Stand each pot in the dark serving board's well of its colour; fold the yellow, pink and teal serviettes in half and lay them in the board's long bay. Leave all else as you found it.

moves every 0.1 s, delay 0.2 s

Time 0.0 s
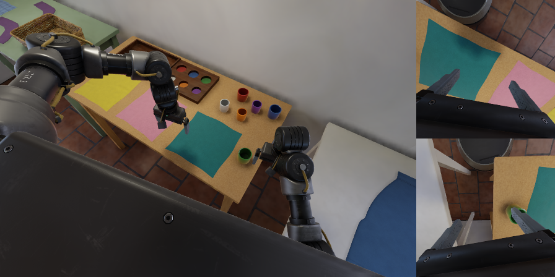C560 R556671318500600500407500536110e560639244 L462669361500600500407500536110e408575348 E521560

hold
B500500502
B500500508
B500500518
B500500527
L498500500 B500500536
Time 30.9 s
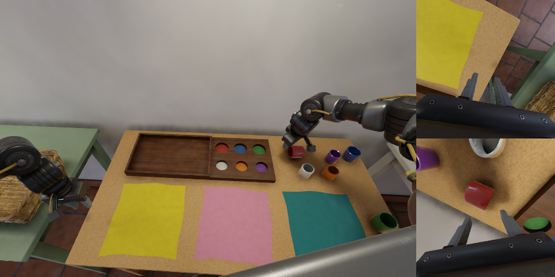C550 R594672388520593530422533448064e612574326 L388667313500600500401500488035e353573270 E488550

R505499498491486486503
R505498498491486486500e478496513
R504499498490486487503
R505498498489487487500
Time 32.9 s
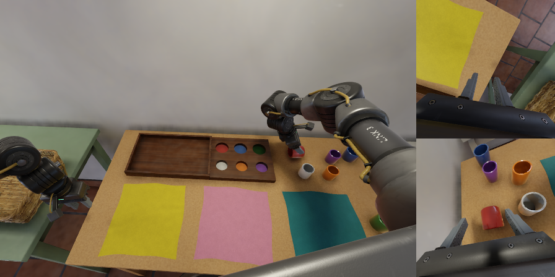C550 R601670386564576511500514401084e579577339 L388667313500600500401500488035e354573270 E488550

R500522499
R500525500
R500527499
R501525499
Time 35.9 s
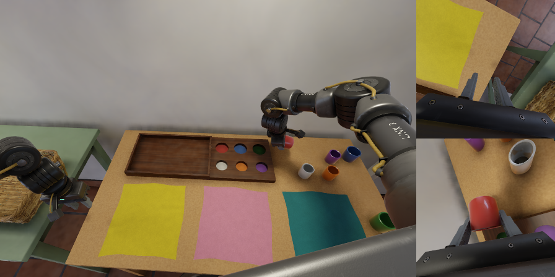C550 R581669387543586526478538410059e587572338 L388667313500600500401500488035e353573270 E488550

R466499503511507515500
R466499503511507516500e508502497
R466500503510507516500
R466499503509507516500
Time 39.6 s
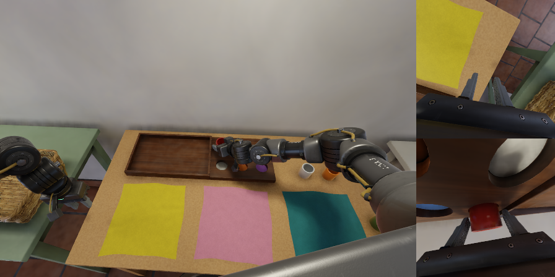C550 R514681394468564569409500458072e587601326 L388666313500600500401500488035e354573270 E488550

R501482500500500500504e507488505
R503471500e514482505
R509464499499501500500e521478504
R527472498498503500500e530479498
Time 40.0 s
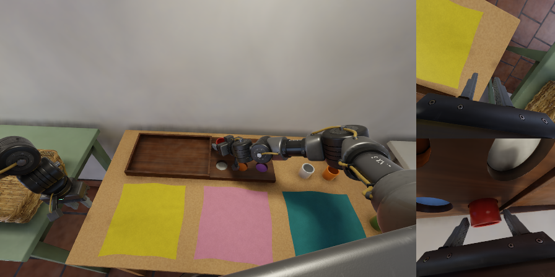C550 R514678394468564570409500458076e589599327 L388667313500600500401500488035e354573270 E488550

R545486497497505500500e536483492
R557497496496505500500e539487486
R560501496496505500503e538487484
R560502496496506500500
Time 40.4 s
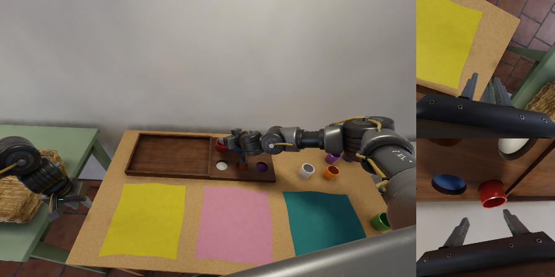C550 R524667394471566569408499462076e600591327 L388667313500600500401500488035e354573270 E488550

R559503496496506500500
R558502496496506500500
R559502496496506499500e529486482
R560502496496506499500e527486482
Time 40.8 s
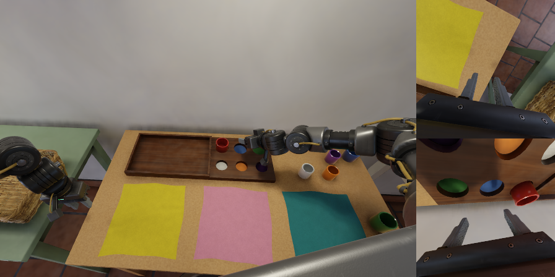C550 R544668392475569568405498468079e614586320 L388667313500600500401500488035e353573270 E488550

R559502496497506499500e524486483
R559503496497507500500
R559502496497507500503
R559502495497506499500
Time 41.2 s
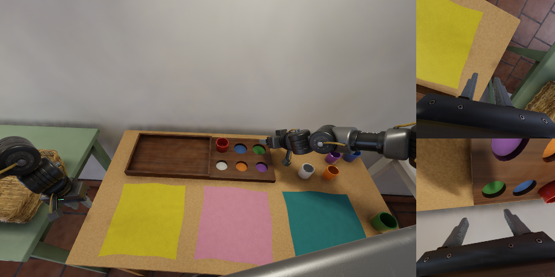C550 R568669391481573566403497476079e625581312 L388667313500600500401500488035e353573270 E488550

R559501496497506499500
R559502496497507499500
R560503496497507499500e512490488
R558502496497507499500
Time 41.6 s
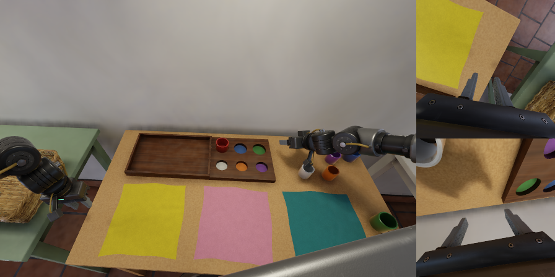C550 R594670389488576564401497486082e633577305 L388667313500600500401500488035e353573270 E488550

R558501496498506499500
R559502495498507499503
R560502495498507499500
R559501496498507499500
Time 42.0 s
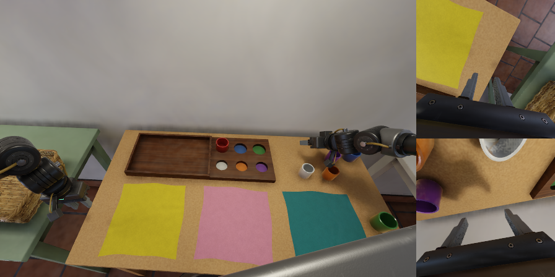C550 R618670387495579562400497495082e638574300 L388667313500600500401500488035e353573270 E488550

R560502496498507499500
R558502496498507499500
R556501496498506499500e497502504
R549501496498506499500
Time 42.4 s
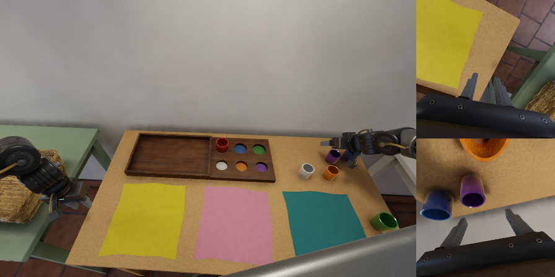C550 R642671385502580559400498505085e640573297 L388666313500600500401500488035e353573270 E488550

R541501497499505499500
R530501498499504499500
R520500499
R510500499
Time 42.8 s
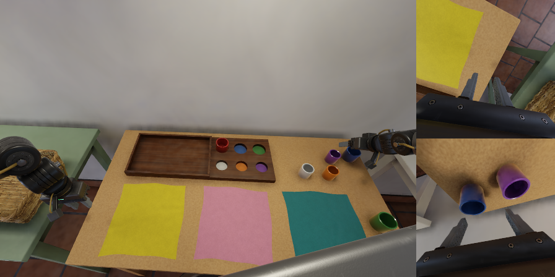C550 R660672384506582557401499512085e638575298 L388667313500600500401500488035e353573270 E488550

R504500499500501500500
hold
hold
R498507499
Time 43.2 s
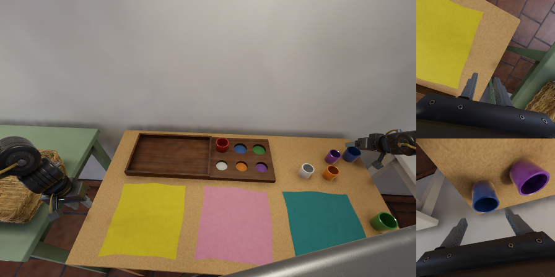C550 R668672384508582557401500515085e637577299 L388667313500600500401500488035e353573270 E488550

R495515499500500500493
R495523499
R497526500500500500489
R499523500
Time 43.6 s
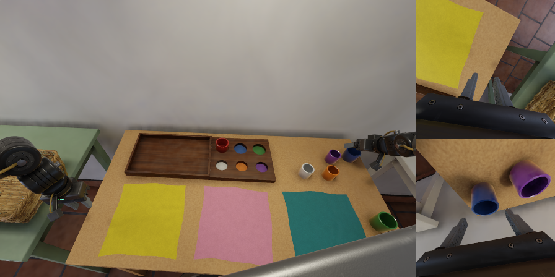C550 R667675383509582557401500515085e636579300 L388667313500600500401500488035e354573270 E488550

R499516500
R500508499
hold
hold
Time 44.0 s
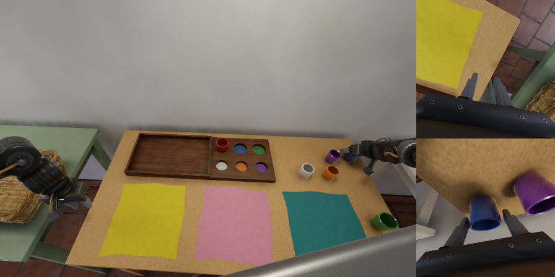C550 R666684383508582556401500515074e630588302 L388667313500600500401500488035e353573270 E488550

R500500500500500499478
hold
hold
hold
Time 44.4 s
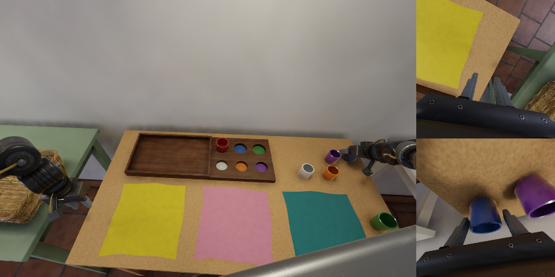C550 R666684383509582557401500515074e630589303 L388667313500600500401500488035e353573270 E488550

R500498500
R500491500
R500480500
R500467500500500500490
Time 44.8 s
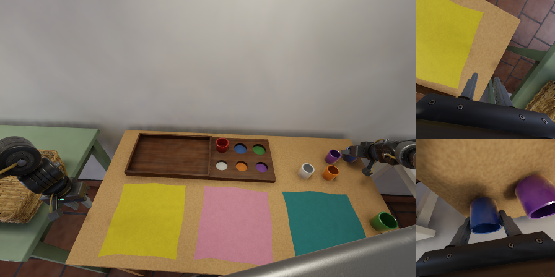C550 R666685383509582556401500515060e630588302 L388667313500600500401500488035e353573270 E488550

R496458499
R483459500500498501500
R466466502500496501500
R451482504499494500500e507479497
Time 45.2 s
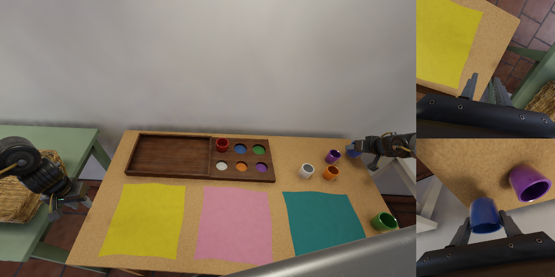C550 R666673383510582556401501516060e637577298 L388667313500600500401500488035e353573270 E488550

R442495505499493500500e501490503
R438502506499493500500
R438504505499493500500
R438503505500493501500
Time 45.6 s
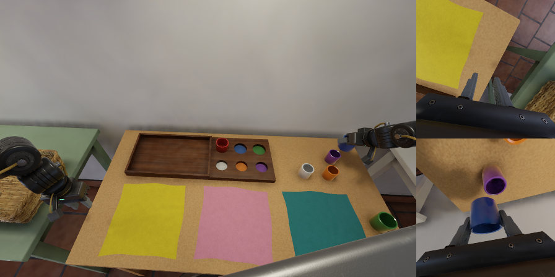C550 R649665385505582556400501509060e641568296 L388667313500600500401500488035e353573270 E488550

R438503504500493501500
R439503504500493500500
R437503504499492500500e486505519
R437503504499492500500e483506522
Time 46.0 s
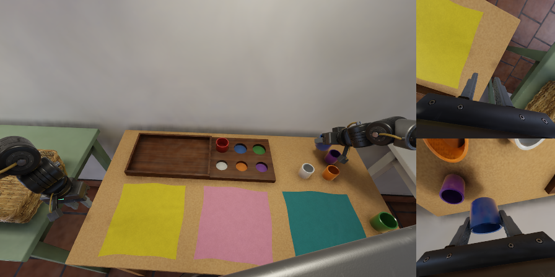C550 R624666386500583556400500499060e639570300 L388666313500600500401500488035e353573270 E488550

R438502505500493501500e482508521
R438503504500493501500e480510521
R439503504500493500500e477510523
R438503504500493500500e475511523
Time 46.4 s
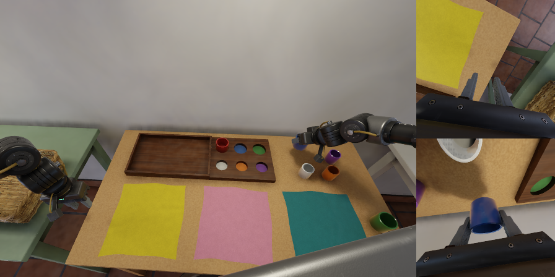C550 R602667388495583555401500490060e633573307 L388667313500600500401500488035e353573270 E488550

R438503504501493500500e473511523
R438503504501493500500e471510523
R438502505501493500500e468510523
R439502504500493501500e466511522
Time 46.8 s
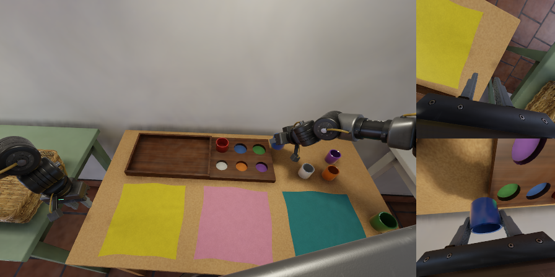C550 R574669390489583555402500479060e623577316 L388667313500600500401500488035e353573270 E488550

R441503504500494501500e465510521
R447504504501494500500
R455505503501495500500
R470507501501496500500
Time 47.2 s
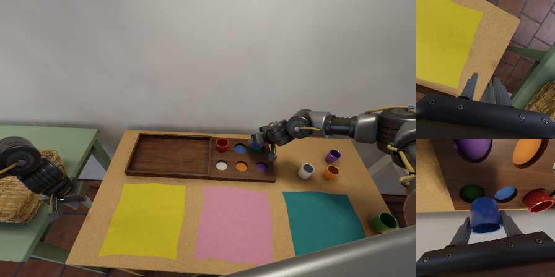C550 R550670392483583554405500470060e610581325 L388667313500600500401500488035e353573270 E488550

R484509500
R494507500
hold
hold
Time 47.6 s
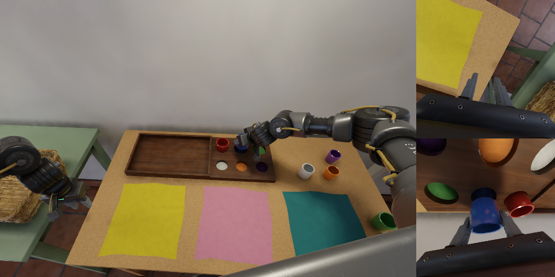C550 R537673393480582554406500465060e601585329 L388667313500600500401500488035e354573270 E488550

hold
R500502499
R501506499
R501508498
